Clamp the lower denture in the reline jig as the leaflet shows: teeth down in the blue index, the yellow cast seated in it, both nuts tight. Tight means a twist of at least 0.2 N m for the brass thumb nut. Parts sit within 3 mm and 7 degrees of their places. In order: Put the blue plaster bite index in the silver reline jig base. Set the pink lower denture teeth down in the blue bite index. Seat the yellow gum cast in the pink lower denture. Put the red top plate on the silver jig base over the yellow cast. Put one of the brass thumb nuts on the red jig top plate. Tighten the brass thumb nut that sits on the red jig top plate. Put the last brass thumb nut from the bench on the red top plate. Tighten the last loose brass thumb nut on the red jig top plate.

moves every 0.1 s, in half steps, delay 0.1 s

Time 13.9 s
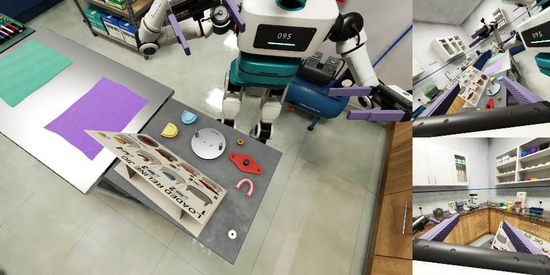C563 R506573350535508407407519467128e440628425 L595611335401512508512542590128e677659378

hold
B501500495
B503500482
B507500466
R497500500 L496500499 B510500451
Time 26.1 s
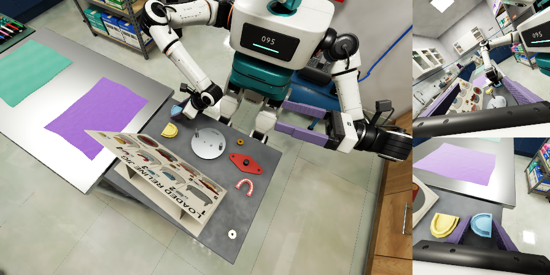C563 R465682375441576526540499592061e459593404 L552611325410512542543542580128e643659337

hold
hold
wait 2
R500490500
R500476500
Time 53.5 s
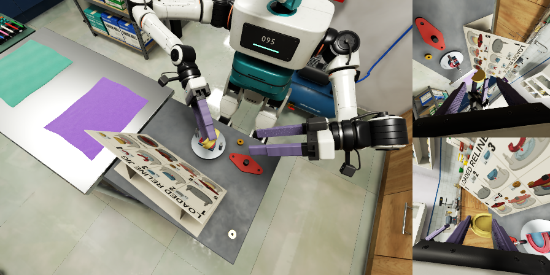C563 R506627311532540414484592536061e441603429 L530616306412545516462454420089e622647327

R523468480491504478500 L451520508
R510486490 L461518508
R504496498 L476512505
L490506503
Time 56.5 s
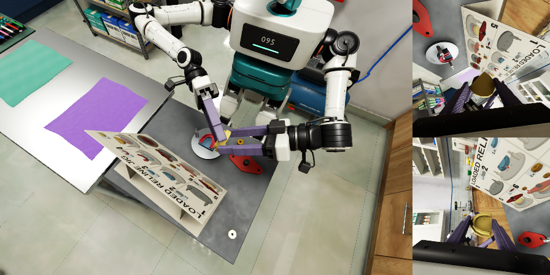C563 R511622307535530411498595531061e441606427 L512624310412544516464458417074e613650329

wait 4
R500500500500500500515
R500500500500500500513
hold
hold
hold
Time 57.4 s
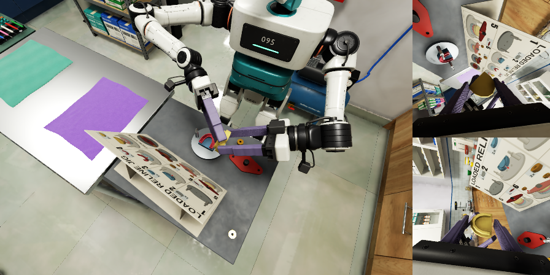C563 R511622307535530411498595531074e441606427 L512624310412544516464458417074e613650329

R500500500
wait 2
R496496509
R491494521
R485490536500500503500 L499500502499502502500
R476490547500498507500 L499502502496504499500
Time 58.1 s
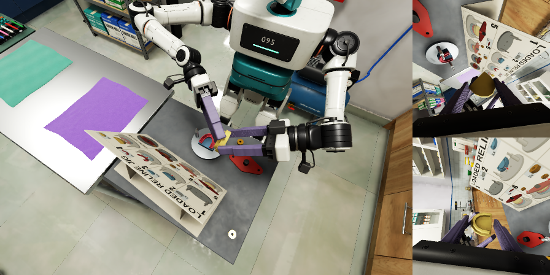C563 R509621310535530411497595531074e440605431 L512624310412544516464457417074e613650329

R463504555499492522500e486478567 L497508508487510497500
R453522555498484536500e490472573 L493518515474518498500
R445542549496478552500e495474566 L491530521459526494500
R440558539496474565500e497490550 L491538526448534493500
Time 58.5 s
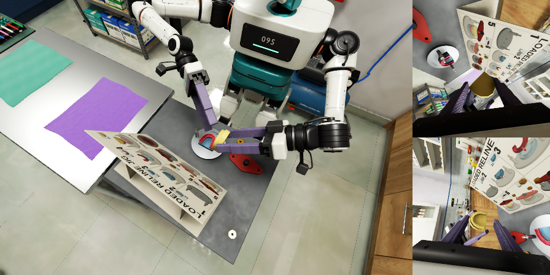C563 R501623322535536413476593529074e438601446 L512627312414548519455447428074e612649328

R434566537496472575500e495504546 L490544530439542491500
R425572539495468579500e497512540 L487552533429548491500
R421576541494466584500 L485554536423552489500
R420576542494466586500 L486556535420554489500
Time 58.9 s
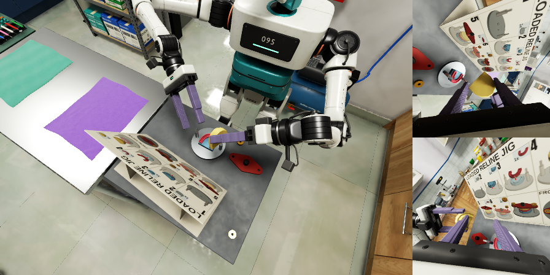C563 R485638330529551419425565514074e437603456 L509638319424563518435427480074e610646328

R424572540495468582500 L486556532420554489500
R430564535495472572500 L487554530420554489500
R445548526496478558500 L484552531421554488500
R462534516498484539500 L483550529423552489500
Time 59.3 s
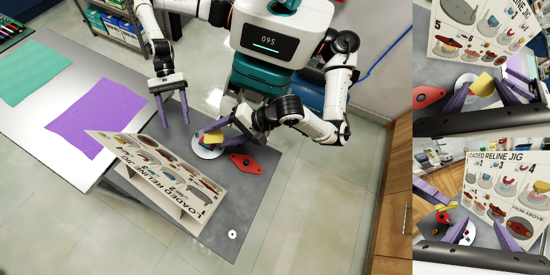C563 R470652339515560422401514492074e437607464 L506650326435576504435442550074e609644327

R481518508500492520500 L484550528427550490500
R492506504500498507500 L486552525433546492500
L489548521446538494500
L491542516461528495500
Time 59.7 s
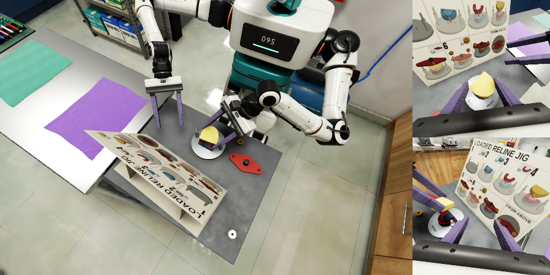C563 R466656341510561422401500487074e437608465 L502661332439578484458485590074e608644327

L496532509478516496500
L498522503491506498500
L499512502497502500500
hold
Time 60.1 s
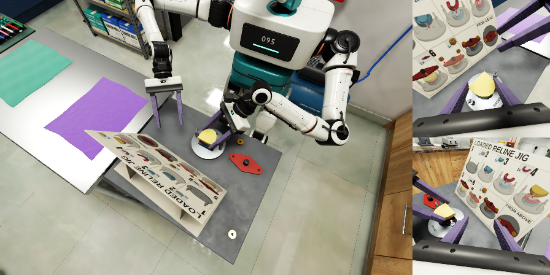C563 R466656341510561422401500487074e437608465 L501668333439576479468500595074e609646327

hold
hold
L501500498
hold
L500502500
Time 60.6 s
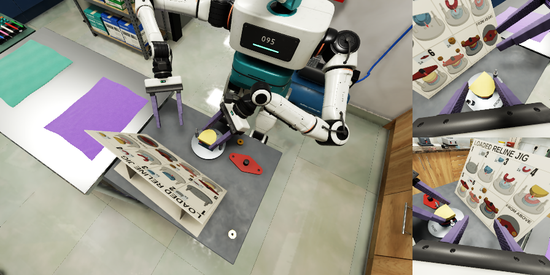C563 R466656340510561422401500487074e437608465 L501668333439576479468500595074e609646328

L500502500501502498500
L500506500
L500508500
L503514500
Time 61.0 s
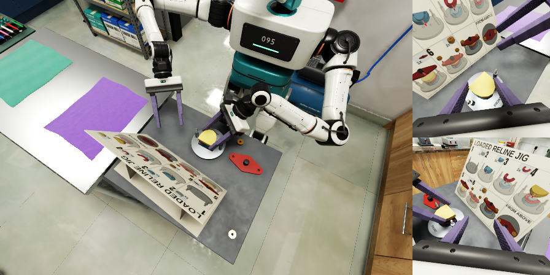C563 R466656340510561422401500487074e437608465 L501669333439577480469500595074e609646328

L502512501
L500510500
L500506500
hold
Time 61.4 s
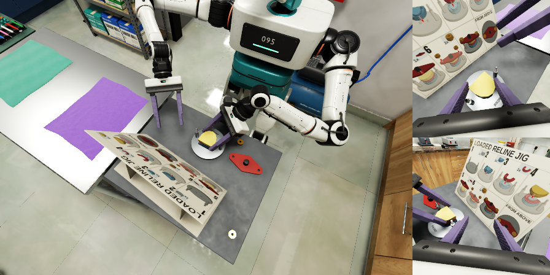C563 R466656341510561422401500487074e437608465 L501671333439576480469500595074e610647328

hold
hold
L500502500501500498514
L500502500501500498509
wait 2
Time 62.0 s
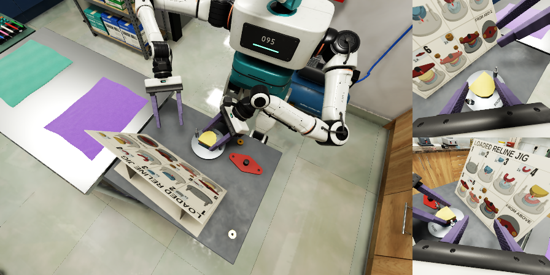C563 R466656341510561422401500487074e437608465 L501672333439577480469500595083e610647328

hold
hold
L506492502
L514482505
L524468508
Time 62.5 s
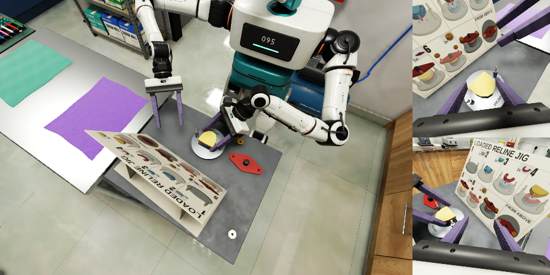C563 R466656340510561422401500487074e437608465 L502671333439577480469500595083e610647328

L533458510
L534446511
L534438508
L532444501499504502500e516482492
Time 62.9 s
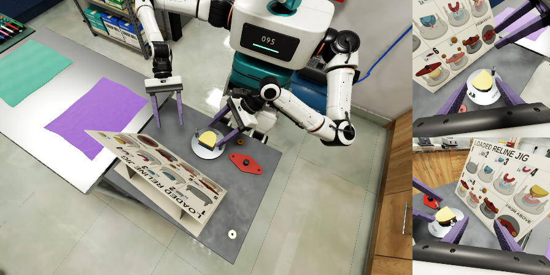C563 R466656340511561422401500487074e437608465 L509660336439577480469500595083e613642325

L530458490499508504461
L539486472500512507500
L549510459500516510500
L557532448497520513500
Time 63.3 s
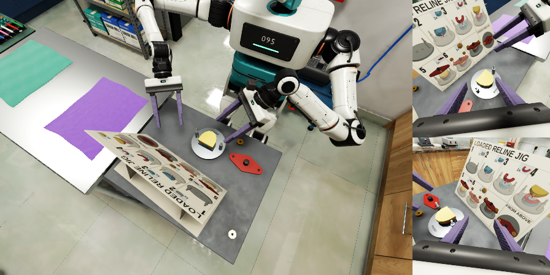C563 R466656341511561422401500487074e437608465 L517654332435574484476499597083e627643326

L562544445496522515500
L564550443498522516500
L562550445499522514500
L551548453499518512500
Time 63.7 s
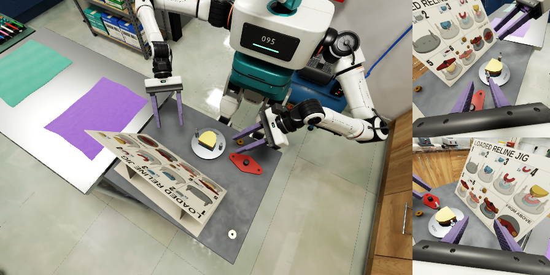C563 R466656341511561422401500487074e437608465 L531663320425566494492499600044e652647335

L538544466498514509500
L522534481496508505500
L509524492
L502512497500502500500
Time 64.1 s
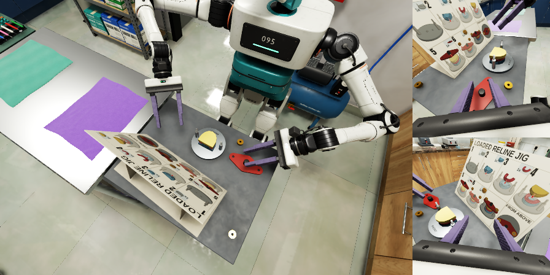C563 R466656340511561422401500487074e437608465 L538671313421561500501500600044e659648339

hold
hold
hold
L502508501
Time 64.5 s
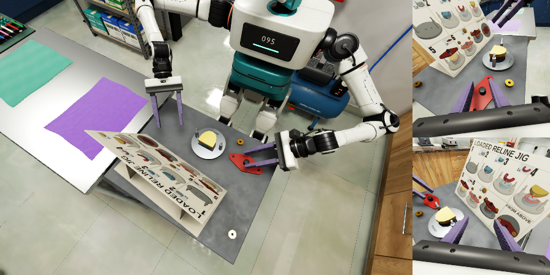C563 R466656341510561422401500487074e437608465 L538672313421561501501500600044e659648339

L502518501
L500526500
L498528499
L501524498
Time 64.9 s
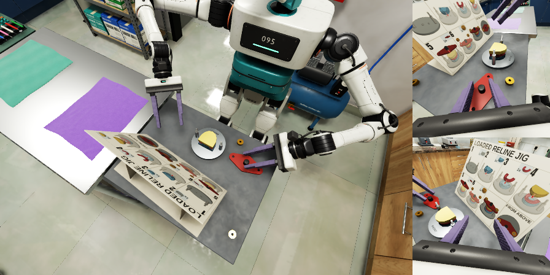C563 R466656341510561422401500487074e437608465 L538677313421561501501500600044e659650340

L501518498
L500508500
hold
hold
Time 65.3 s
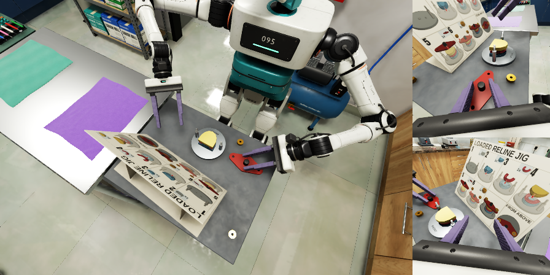C563 R466656340510561422401500487074e437608465 L538680313421561501501500600044e660651341

L500500500498500499460
L500500500498500499460
L500500500500500500460
hold
hold
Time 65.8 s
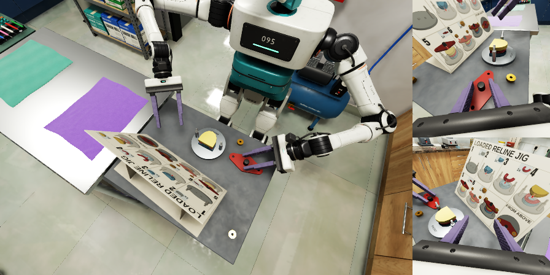C563 R466656341510561422401500487074e437608465 L538680313421562501501500600044e660651341

hold
L500500500500500500462
hold
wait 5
L500488500
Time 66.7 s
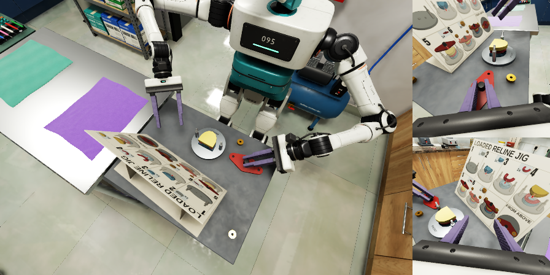C563 R466656341510561422401500487074e437608465 L538680313421562501501500600020e660651341

L500476500
L500454500
L500438500
L500426500
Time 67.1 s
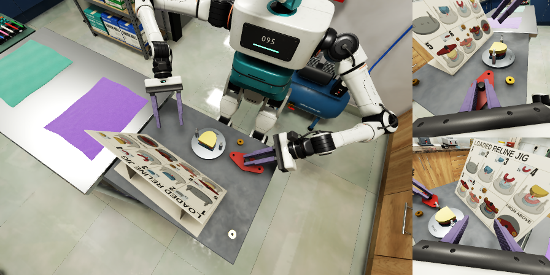C563 R466656340510561422401500487074e437608465 L538673313421562501501500600020e659648339

L495422504
L482428511
L464442520
L442464533
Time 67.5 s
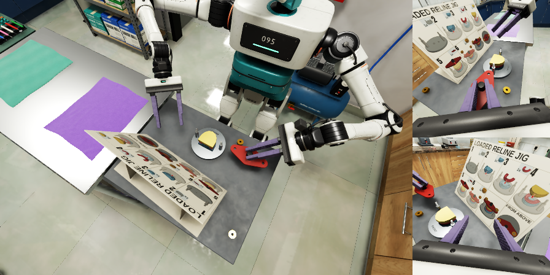C563 R466656340510561422401500487074e437608465 L535657315421562501501500600020e653644334

L423480545
L413490552
L409494554
L412500553
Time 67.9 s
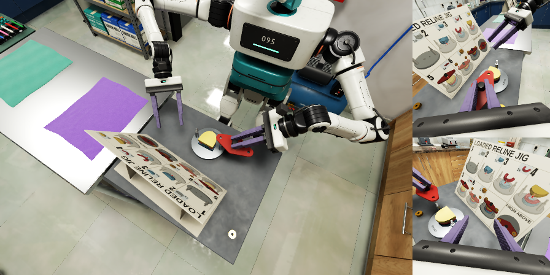C563 R466656340510562422401500487074e437608465 L518653325421562501501500600020e636646328

L418504548
L435512539
L455518526
L476520515
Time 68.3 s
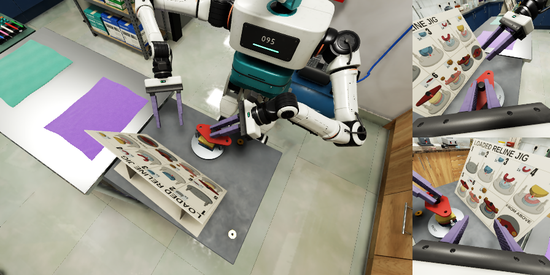C563 R466656341510561422401500487074e437608465 L502655334422562501501500600020e621648327

L492518507
hold
L500504500
hold
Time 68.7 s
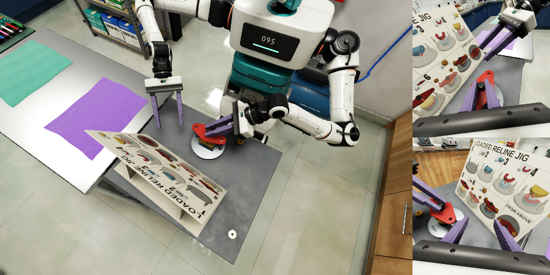C563 R466656340510561422401500487074e437608465 L500658335421562501501500600020e621649328

L500500500
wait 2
L501502498500498500500
L501506498
L501508498
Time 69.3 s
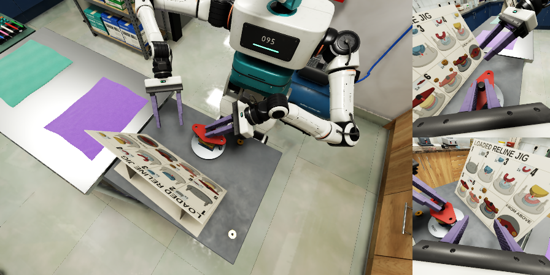C563 R466656341510561422401500487074e437608465 L500658335421562500500500600020e621649328

L500510500
L500512500
L500510500
L500508500
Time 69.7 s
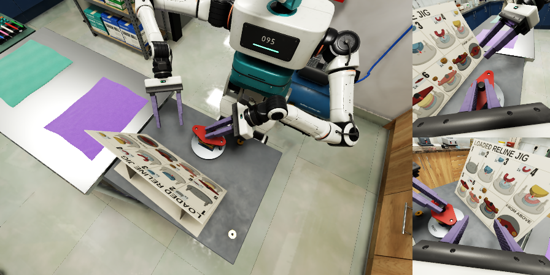C563 R466656341510561422401500487074e437608465 L500661335421562500500500600020e621651329

hold
hold
hold
L500502500
L500506500
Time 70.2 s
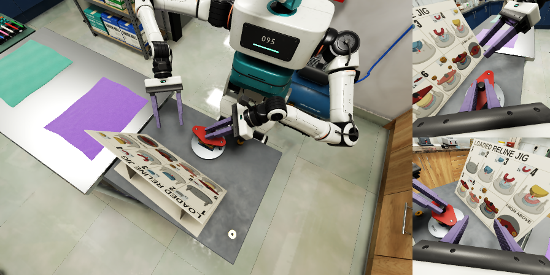C563 R466656340510561422401500487074e437608465 L500661335421562500500500600020e622651329

L500514500
L500516500
L500514500
L500510500
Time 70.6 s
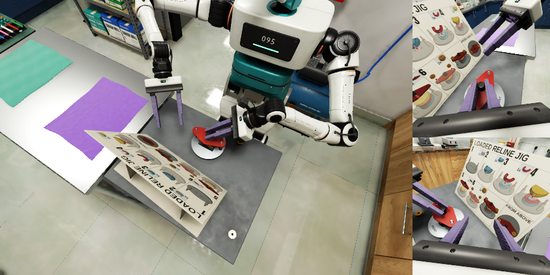C563 R466656340510561422401500487074e437608465 L500664335421562500500500600020e622652330

hold
hold
L500502500500500500515
hold
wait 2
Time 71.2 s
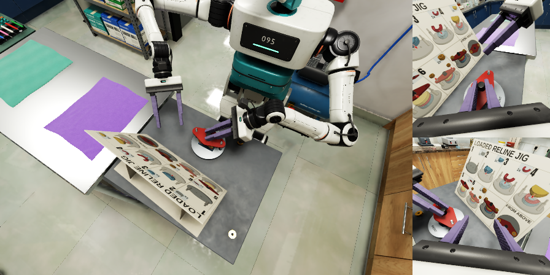C563 R466656341510561422401500487074e437608465 L500665335421562500500500600033e623653330

L500500500
hold
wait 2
L510492500
L520484500
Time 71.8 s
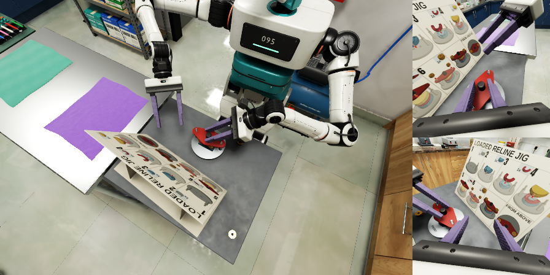C563 R466656340511561422401500487074e437608465 L501665335421562500500500600035e623653330

L536472500
L548462496
L549462485500498500500
L542470464500494500500
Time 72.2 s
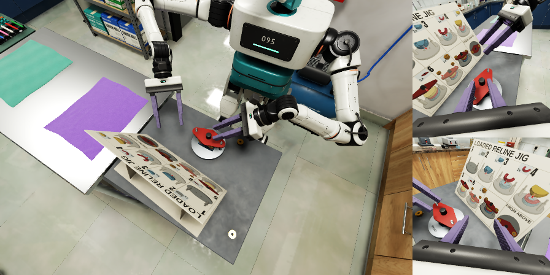C563 R466656341511561422401500487074e437608465 L510657334421561499499501600035e631649329

L530482435502490501500
L518492408502486501514
L511498393499484502500
L509500389499484502500
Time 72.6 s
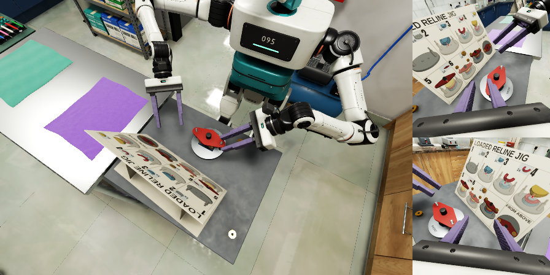C563 R466656340510561422401500487074e437608465 L515655316421561492490500600035e636646329

L509502386499482502500
L509502386499482502500
L509502386499482502500
L509502386500482503500
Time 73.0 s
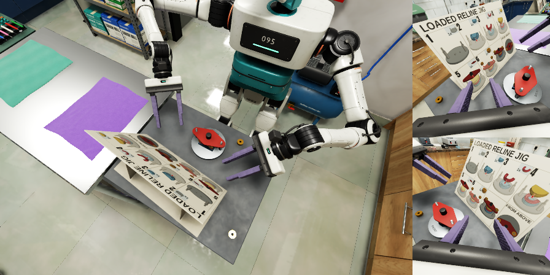C563 R466656341510561422401500487074e437608465 L517655291422560482478500597049e634645327

L508502388499480502500
L508502388499480502500
L509500386498482503500
L509504389498482503500
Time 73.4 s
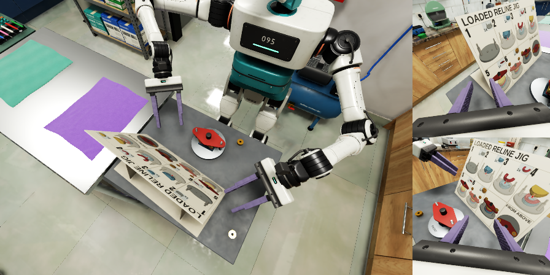C563 R466656341510561422401500487074e437608465 L519656266424558472465499594049e628642325

L507512402499484502500
L505522421499486502500
L503538450497490500500
L503554477
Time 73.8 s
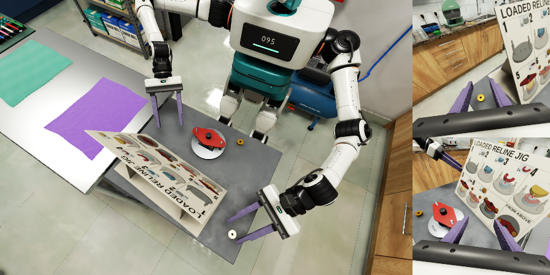C563 R466656340510561422401500487074e437608465 L520661249426558465456499590049e621640325

L500562493
L500560497500498500500
L498546499
L500530500
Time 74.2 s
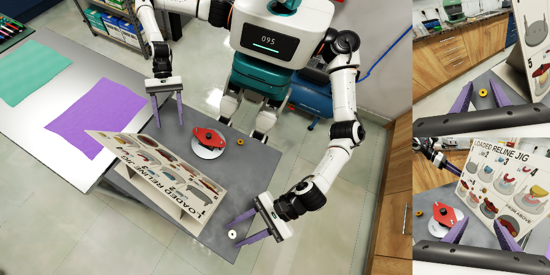C563 R466656340510561422401500487074e437608465 L520673248427558464455500590049e621645326

L499512502
hold
L500502500
hold
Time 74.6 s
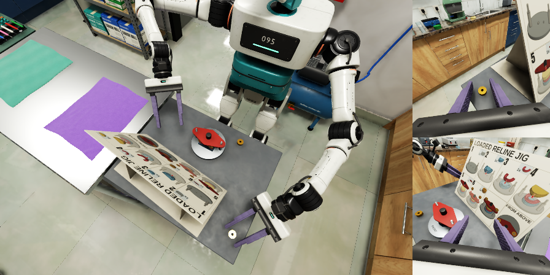C563 R466656341510561422401500487074e437608465 L520675248427558464455500589049e621646327

hold
L500506500
L500514500
L500524500
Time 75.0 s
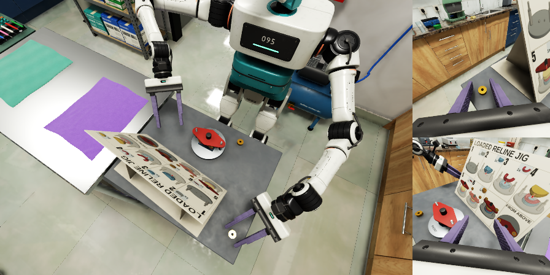C563 R466656341510561422401500487074e437608465 L520676248427558464455500590049e620647327

L500528500499500502500
L500524500
L500516500
L500508500
